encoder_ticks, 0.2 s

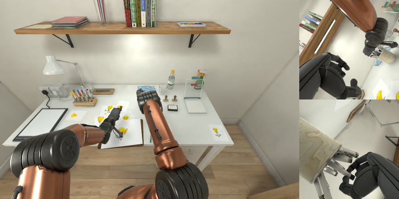R joints 22 69 -27 67 2 -46 -72, 640 -584 135, 35 -91 -23, 94 34 8, 2, tips 14 27 90, 16 44 92, 5 38 53, -9 36 47. L joints -37 72 -9 90 -26 -50 -6, 530 -277 187, 49 -50 -71, -28 69 -67, 15, tips 14 -20 90, 14 -59 92, 5 -36 62, -8 -34 56. Torso joints 135. Camera 39 -59 770, 52 -52 -68, -71 -71 0
2298,2829,1743,2815,2068,1519,1230,2,14,27,90,16,44,92,5,38,53,-9,36,47,1630,2862,1943,3072,1752,1478,1975,15,14,-20,90,14,-59,92,5,-36,62,-8,-34,56,135

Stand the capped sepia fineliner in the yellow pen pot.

2301,2837,1744,2806,2070,1519,1229,0,14,30,88,17,39,89,5,38,53,-9,36,47,1630,2862,1943,3072,1752,1478,1975,15,14,-20,90,14,-59,92,5,-36,62,-8,-34,55,135
